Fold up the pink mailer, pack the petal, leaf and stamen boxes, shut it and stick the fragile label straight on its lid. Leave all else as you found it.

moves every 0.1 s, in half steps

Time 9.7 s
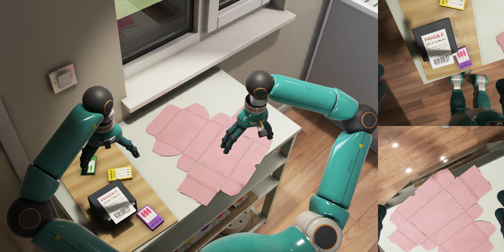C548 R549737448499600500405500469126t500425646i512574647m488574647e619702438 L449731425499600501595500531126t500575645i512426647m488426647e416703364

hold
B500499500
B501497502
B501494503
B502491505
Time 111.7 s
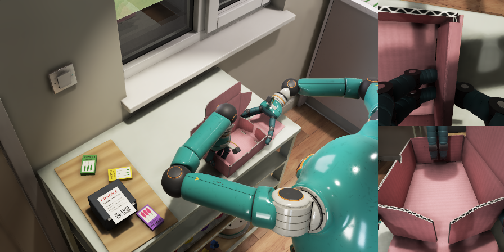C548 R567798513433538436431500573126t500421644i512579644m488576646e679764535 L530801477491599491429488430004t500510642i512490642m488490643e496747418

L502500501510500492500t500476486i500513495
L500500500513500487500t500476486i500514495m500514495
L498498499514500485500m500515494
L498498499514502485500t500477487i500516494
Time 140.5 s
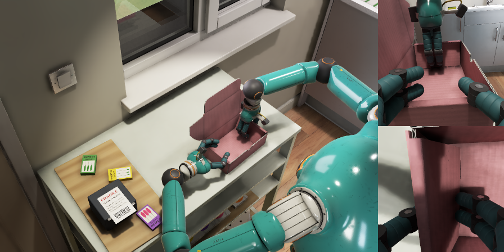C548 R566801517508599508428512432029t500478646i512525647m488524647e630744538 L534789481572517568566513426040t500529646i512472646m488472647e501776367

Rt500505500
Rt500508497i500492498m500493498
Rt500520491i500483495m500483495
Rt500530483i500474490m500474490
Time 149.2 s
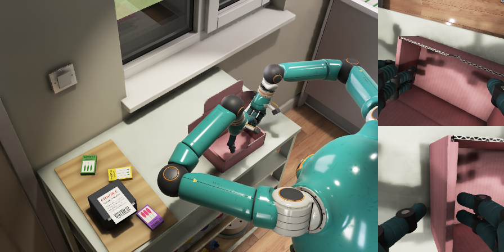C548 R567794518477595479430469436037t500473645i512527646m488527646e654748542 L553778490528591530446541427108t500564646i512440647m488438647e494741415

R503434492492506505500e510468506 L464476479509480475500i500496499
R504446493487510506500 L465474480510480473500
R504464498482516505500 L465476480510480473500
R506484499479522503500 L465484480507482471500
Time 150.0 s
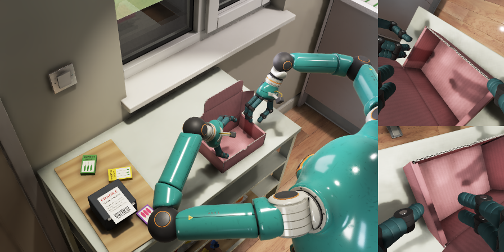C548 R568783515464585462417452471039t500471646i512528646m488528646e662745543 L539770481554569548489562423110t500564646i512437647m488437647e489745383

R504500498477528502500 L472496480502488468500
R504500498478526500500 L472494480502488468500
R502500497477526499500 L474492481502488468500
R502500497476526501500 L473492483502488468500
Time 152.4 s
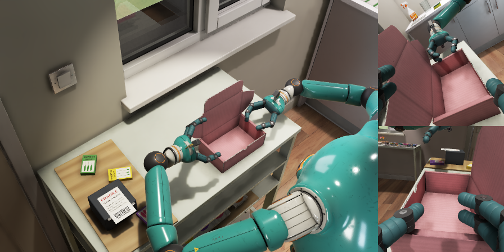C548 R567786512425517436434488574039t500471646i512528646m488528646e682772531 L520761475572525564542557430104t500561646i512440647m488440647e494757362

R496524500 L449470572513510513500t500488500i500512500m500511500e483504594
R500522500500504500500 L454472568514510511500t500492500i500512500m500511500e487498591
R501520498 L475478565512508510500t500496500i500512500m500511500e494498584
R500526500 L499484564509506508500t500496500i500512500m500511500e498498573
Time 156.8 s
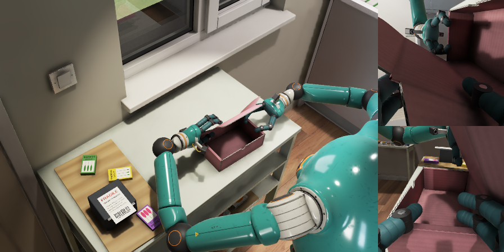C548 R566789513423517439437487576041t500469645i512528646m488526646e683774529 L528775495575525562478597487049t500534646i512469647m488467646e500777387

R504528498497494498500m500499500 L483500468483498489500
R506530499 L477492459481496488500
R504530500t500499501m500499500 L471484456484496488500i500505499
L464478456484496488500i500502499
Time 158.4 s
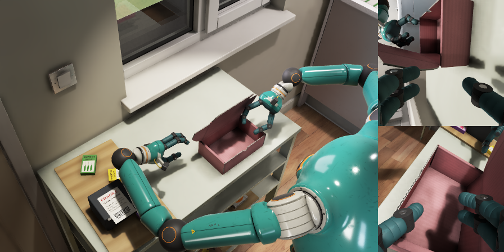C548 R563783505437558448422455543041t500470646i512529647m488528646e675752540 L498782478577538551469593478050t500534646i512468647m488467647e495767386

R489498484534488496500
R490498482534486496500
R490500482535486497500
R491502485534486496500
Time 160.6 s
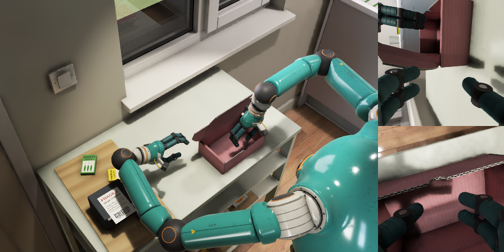C548 R554787492479598498415481451041t500470646i512529647m488528646e626734538 L498782478577538551469593478050t500534646i512468647m488467647e495767386

L497502501
hold
L500500500
hold
hold
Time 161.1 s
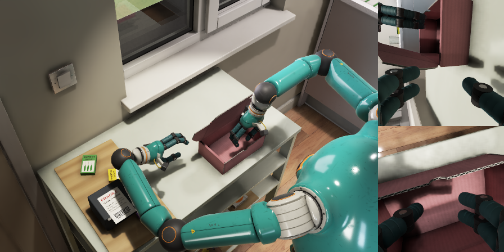C548 R554787492479598498415480451041t500470646i512529647m488528646e626734538 L498782478577538551469593478050t500534646i512468647m488467647e495767386

R497512501503496495500t500494499i500506499m500507500 L495494516500498500500t500493500i500507500m500507500
R496524500508490491500t500486499i500514499m500515500e476498489 L489490531500496500500t500488500i500512500m500512500
R494530498509488489500t500479500i500522500m500522500e473498487 L494490539500496500500t500488500i500512500m500512500
R494530498509488489500t500475500i500526500m500526500 L502492537t500488500i500512500m500512500
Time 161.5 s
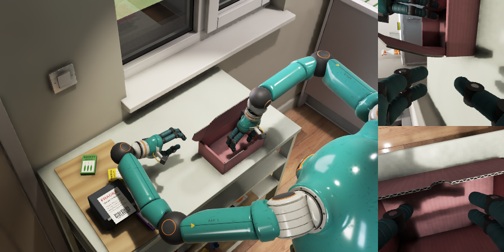C548 R554792492486599502417489445073t500454646i512545647m488544647e623734536 L496780484576537553470593478028t500523646i512478647m488477647e495766391

R494528498509488489500t500475500i500525500m500525500 L514492530t500488500i500512500m500512500
R496528500509488489500t500483500i500519500m500520500 L523492524t500496500i500502500m500503500
R497528498508488491500t500488499i500511499 L526494519t500491497i500507498m500507498
R497530498508488491500t500493499 L524498515t500496500i500504500m500504500
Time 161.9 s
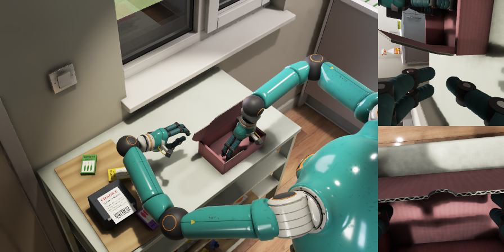C548 R553798492493599507422499437118t500432646i512567647m488568647e617736533 L501778489576538553470593478010t500513644i512486646m488486646e495766395

R496530500 L513500509t500492497i500507498m500507498
R497532501t500499500 Lt500483491i500514494m500514494
R499532502500500500500 Lt500499500i500501500m500502500
R499530502 L500500500t500493497i500506498m500506498
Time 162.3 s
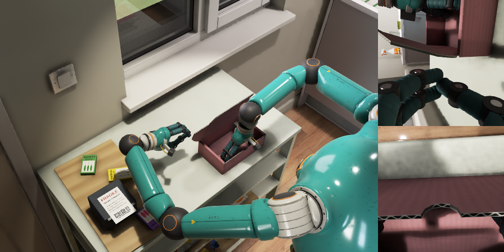C548 R552804492494599509424501435122t500430645i512570646m488568647e615739531 L502778490576538553470593478000t500504642i512493644m488493644e496767395

R500520500t500501500 Lt500508505i500496503m500496503
Lt500502502i500499501m500499501
Ri500497502 Lt500507503i500496502m500496502
Ri500496502
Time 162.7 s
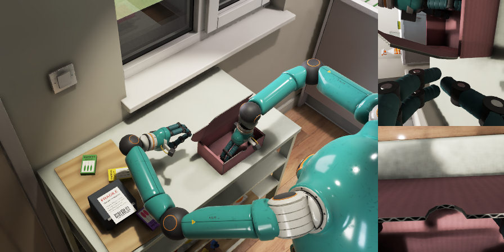C548 R552805492493599508424500435123t500430645i512570645m488568647e615740532 L502779490576538553470593478000t500509644i512492646m488491646e496767395

R502518501t500502501
R502524501i500496502
R503530502i500495502 L501500498500498500500
R503532502t500503502i500495503 L517502485502496501500
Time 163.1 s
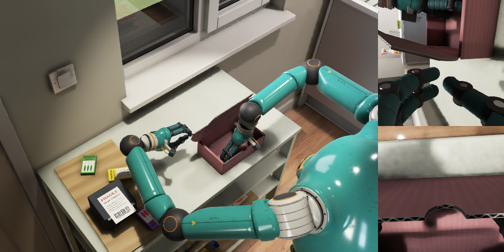C548 R552805492493599508424500435123t500429645i512570646m488568647e615740532 L503779489575538554470593477003t500511645i512490646m488490646e496767394

Rt500504502 L534506469502492501500e500514433
Ri500495503 L545506467500490500500
L551504473500490500500
Rt500505502 L555506485500490500500
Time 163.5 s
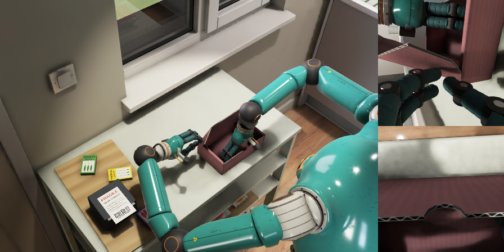C548 R552805492493599507424499435123t500429645i512569647m488568647e616740532 L513780483570538560471592475002t500511645i512493645m488490646e497770380

Ri500496501m500499500 L557506496500490500500i500497502
Rt500508502i500494502m500496501 L559506507501490498500
Rt500512503i500492502m500493502 L558504521501488498500i500495503
L547502535500488500500i500495502
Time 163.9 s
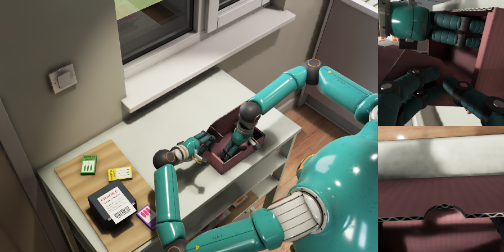C548 R552805492493599508424499435121t500429645i512569646m488565648e616740532 L525780485565538567474593473001t500511645i512490647m488496643e499773373

Rt500510503m500497501 L536500547500488500500i500498500m500493504
Rt500509502i500493502m500498500 L516496556500488500500i500500499m500493504e494498534
Rt500508502i500494502m500499500 L500496555500490500500i500502499m500493503e493494536
Rt500507502i500495502 L493498536500494500500m500494503
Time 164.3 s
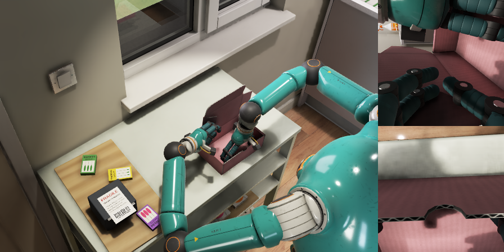C548 R552805492493599508424500435121t500429645i512570646m488565648e615740532 L528780496559537571476593472004t500511645i512489647m488491647e498773380

Rt500506502 L496500509i500501500m500495502
Rt500505502i500496502m500500499 L501502472496502502500
Rt500504501 L505504444494504506500m500496501
Ri500497501m500501499 L505504432494506506500m500498500
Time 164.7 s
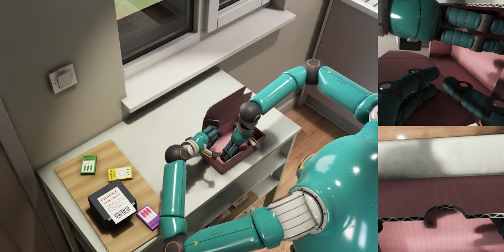C548 R552805492493599508424500435121t500429645i512570646m488565647e615740532 L529780488559541569473591469005t500511645i512490647m488487648e498772375

Rt500503501m500502500 L507504431492506505500
L507504431492506505500m500500499
L507504438494506506500m500502499
L505504463495506504500m500503499
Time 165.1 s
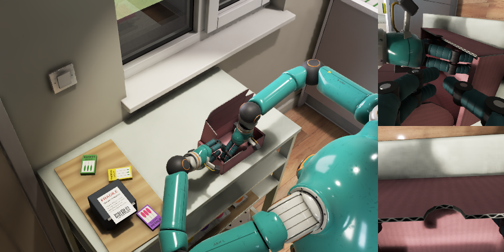C548 R552805492493599508424500435123t500429645i512569645m488567647e615740532 L531781473560547565468588466005t500511645i512490647m488488647e498767362

Ri500498502 L499502490
hold
hold
Rt500503501
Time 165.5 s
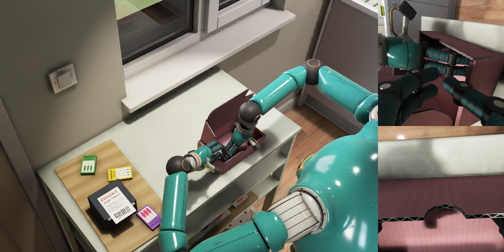C548 R552805492493599508424500435122t500429645i512570645m488567647e615740532 L531781473560547564467588466004t500511645i512490647m488489647e498766361

hold
hold
L495502504
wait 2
L499502502
hold
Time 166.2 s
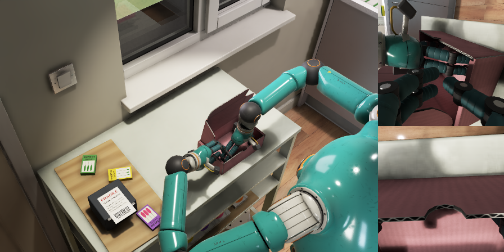C548 R552805492493599508424500435122t500429644i512570645m488567647e615740532 L531781473560547564467588466004t500511645i512490647m488489647e498766362

R504508500501500498500t500512503i500490503m500493502 L498496503496500507500t500509501i500491500m500492500
R504468500498502503500t500526504i500480504m500483503 L500484504487502520500t500517501i500483500m500483500
R508432503492502512500t500539503i500468504m500472503 L501476506482502529500t500524500i500476500m500476500
R518422509486500522500t500535499i500472501m500473501 L504476505479502532500t500527500i500473500m500473500
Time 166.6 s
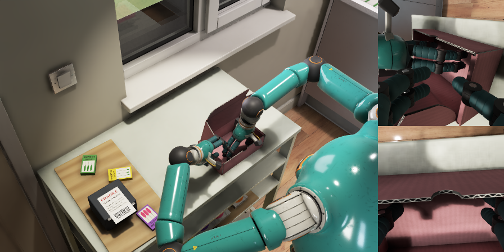C548 R552797493489599505423495436083t500452648i512552649m488552650e619737534 L531778474554560559456580459033t500526646i512476647m488476647e494759366

R529434514481500526500t500525496i500479499m500479499e587478539 L509482508479502532500t500528500i500471500m500472500
R525454516483500522500t500477497i500509497m500511496e578484531 L511490512483502527500t500528500i500471500m500472500
R513480509t500478499i500507498m500509497 Lt500526499i500473499m500474499
R502498501t500487499i500499498m500500498 Lt500517499i500482499m500482499
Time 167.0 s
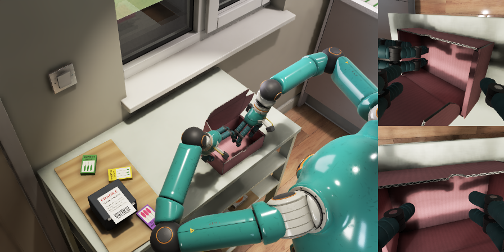C548 R557787495474596494426477437074t500453647i512544648m488545648e633734540 L533776475543575551442566451101t500560646i512442647m488442648e490751375

Rt500506499i500490499m500490499 Lt500510499m500490499
Rt500511499i500488499m500489499 L500502500
R502502501t500511500i500488500m500488500
R502498501499500502500t500512500i500488500m500488500 L502500501499500502500t500501500
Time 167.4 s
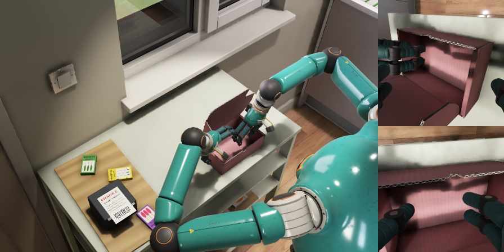C548 R557787495475597494426477437054t500461646i512532647m488534646e633734540 L533776475543575551443566451120t500569645i512432647m488433647e490751375

R511490509493500507500t500512500i500488500m500488500 L512502508495500508500t500499500
R523480520486500515500t500512500i500493500m500488500 L524506515488500516500t500499500
R531476525483500520500t500512500i500495500m500495500 L530508519484500521500
R533476526483500520500t500506500i500496500m500495500 L531508522482500524500
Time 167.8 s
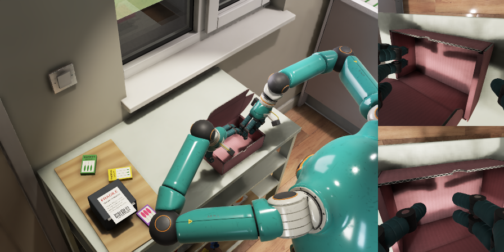C548 R561783498465593486429464440028t500476646i512521647m488520647e645734543 L537777478535583544436556447119t500569645i512432647m488432647e489750385

R536482533480498520500t500505500 L536512525481498526500
R542488541476498523500t500512496i500490497m500489497 L542516531479498529500
R548492547475498524500t500502500i500499500m500499500 L542524534478500531500
R550494549474498526500 L541532536476500530500
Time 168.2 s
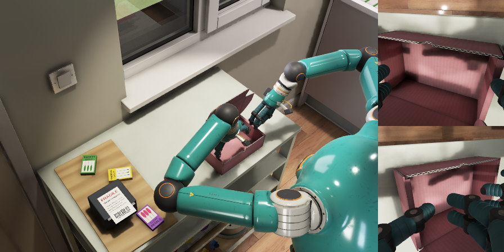C548 R570779506451582470437443447012t500485644i512514645m488514645e670736543 L545781484515594530427531439119t500569645i512432647m488432647e492747409

R547496549474498526500 L538546534474500529500
R544496550477498525500e587496472 L533556533476500527500
R527500558478494524500 L520554525481500519500
R507506564477490521500 L507548512489500510500
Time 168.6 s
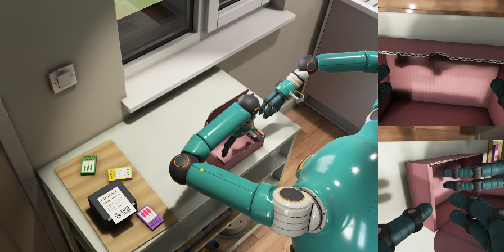C548 R578778518438564455451424458019t500481646i512517647m488518647e689737538 L551792491497599513424506435119t500569645i512432647m488432647e502747430

R498510565477486521500 L498544506491500506500
R498514565477486521500 L498544506491500506500
R500514567477488521500 L500540504
R499514564478488519500 L499536502
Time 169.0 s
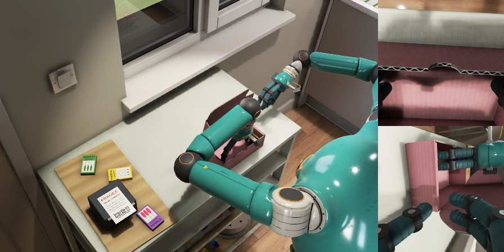C548 R578780532434545439468411469020t500481646i512517647m488518647e684750538 L551801492492599507424499435119t500569645i512432647m488432647e505751432

R497508541487492513500 L499534502
L499532502
L499526497
Li500504502
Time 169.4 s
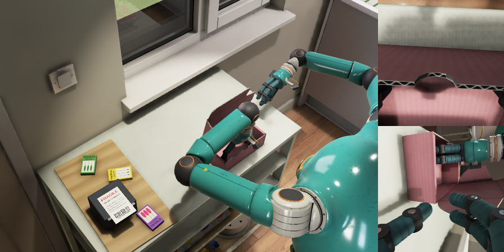C548 R578780537434537434474407474020t500481646i512517647m488518647e680755538 L551805493493599509424501435121t500569645i512429645m488432647e505753432

hold
Li500505503
R498500503t500504500i500497500m500497500 Li500506503
R486492515t500505500i500495500m500495500 L498526496
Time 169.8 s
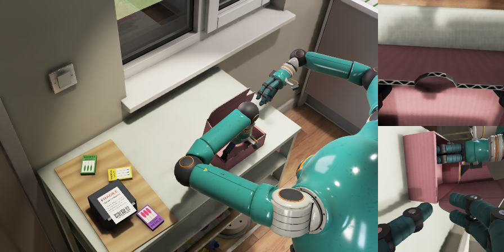C548 R577780538434537434474407474017t500483646i512516647m488517647e680755538 L551804493494599509424501435121t500570645i512429646m488432647e505753431

R470484528t500505500e461492513 L498530496i500507502
R463484536t500505500i500495500m500495500 Lt500499501
R463490536500498500500t500504499i500498499m500498499 L498530496i500507503
R465498518t500511495i500492497m500492497 Li500508503
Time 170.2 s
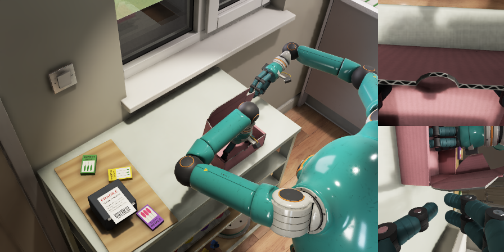C548 R570777544435537434474407473006t500489645i512511646m488512646e670754540 L551804493494599509424501435122t500570645i512430646m488432647e505753432

R465500499t500503499i500498499m500498499
R468500484t500507497i500494498m500494498 Li500508503
R474500478t500510496i500492497m500492497 Lt500497502i500509503
R494504465500504500500t500497501i500502501m500502501
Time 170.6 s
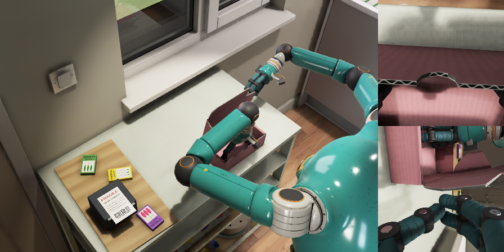C548 R564777540435537434474407473000t500497642i512505644m488505644e665756541 L551804493494599509424501435122t500570645i512430646m488432647e505753432

R516508456500508500500t500493503i500504502m500504502e555496492
R522510450500510500500e563492491 Li500510503
R517510447498510499500t500496502i500504502
R505510444498510499500i500503502m500501501 Lt500496501i500510504
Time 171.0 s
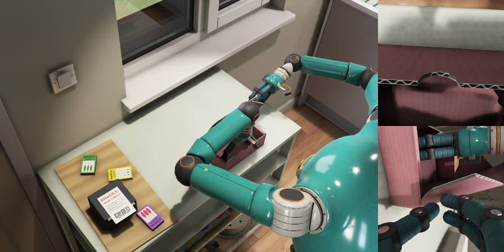C548 R568779529430538439471407476002t500489645i512507645m488510646e678755539 L551804493494599509424501435122t500571646i512431646m488432647e505753432

R493508441500510500500i500504503
R482506443500512500500i500505503 Lt500495501
R474504448500512500500i500506502 Li500511504
R462502459500512500500i500505502e487494506
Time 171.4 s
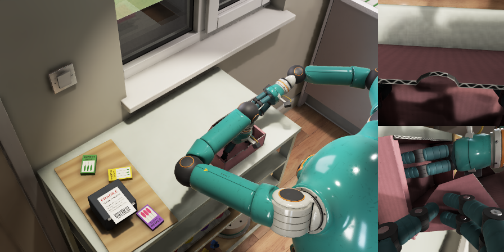C548 R565781517425538446469407478002t500489645i512511647m488505644e682755537 L551804493494599509424501435122t500570645i512430647m488432647e505753431

R450500470498512499500i500501500e472494510 Lt500495501i500512503
R442496491500512500500i500499499m500506503e462496511
R442494508500512500500i500498499m500506503e459496512 Li500512503
R463496510m500506502e471496508 Lt500494502
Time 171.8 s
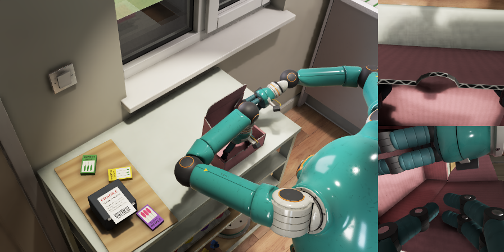C548 R553780515420537453468407481004t500489645i512511647m488509647e675753540 L551804493494599509424502435122t500571645i512430646m488432647e505753431

R490500505m500505502 Li500513504
R524502496502498497500i500499500m500505501
R551504487503496495500m500504501 Lt500493502i500514504
R565506484504494493500
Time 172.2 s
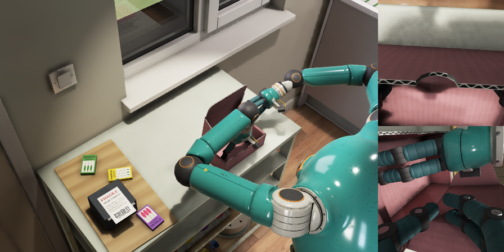C548 R560780513422540452466409479006t500489645i512510647m488513648e678751539 L551804493494599509424501435122t500570645i512430646m488432647e505753431

R567508481505494492500m500501500
R565506480505494492500m500499500 Lt500493502i500515504
R562506481504492493500m500498499e549464486
R540506490502494494500m500497499 Lt500492502i500516504
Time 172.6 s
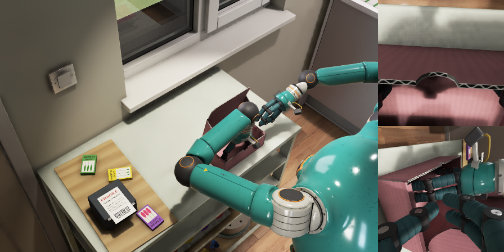C548 R575781509427547450462412473005t500489645i512510647m488512647e690744537 L551804493494599509424501435122t500570645i512430646m488432647e505753431

R513504499499498497500
hold
Li500517504
hold
